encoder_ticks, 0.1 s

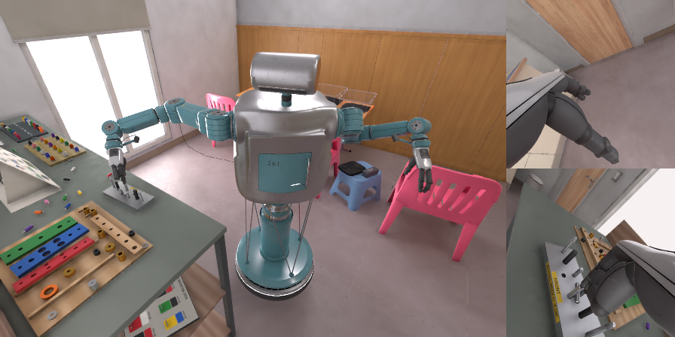R joints 106 143 -101 79 141 -75 -90, 111 -652 69, 25 6 -97, 93 25 25, 0, tips 21 44 80, 17 48 124, 6 44 74. L joints -42 19 88 124 90 -88 -37, 145 540 51, 0 0 -100, -100 0 0, 96, tips 15 12 123, 21 -106 124, 4 -106 125. Torso joints 218. Base. Camera 951 -137 676, -83 2 -56, 3 100 -1
3252,3670,900,2942,3656,1190,1021,0,21,44,80,17,48,124,6,44,74,1568,2260,3052,3459,3069,1052,1623,96,15,12,123,21,-106,124,4,-106,125,218,0,0,2048

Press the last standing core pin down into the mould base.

3263,3667,887,2932,3652,1190,1013,0,21,45,80,17,49,125,6,44,74,1568,2259,3052,3461,3069,1052,1624,96,15,12,123,21,-106,124,4,-106,125,218,0,0,2048
